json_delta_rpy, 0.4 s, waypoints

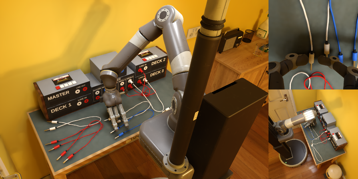R 473 112 24, -12 1 -99, -99 11 12, 20, tips 0 -23 158, 30 125 157, 0 21 160, -30 123 158. Camera -363 570 996, 63 -45 -63, -55 -83 4

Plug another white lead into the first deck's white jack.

{"arm": {"position": {"x": 0.0, "y": 0.0, "z": -20.0}, "rotation": {"roll": 0.0, "pitch": -0.2, "yaw": 0.0}, "grip": 0.14, "thumb": {"thumb_x": 0.0, "thumb_y": 0.1, "thumb_z": 0.4}, "index": {"index_x": 0.0, "index_y": -0.2, "index_z": 0.3}, "middle": {"middle_x": 0.0, "middle_y": 0.6, "middle_z": -0.7}, "ring": {"ring_x": 0.0, "ring_y": 2.5, "ring_z": -1.8}}}
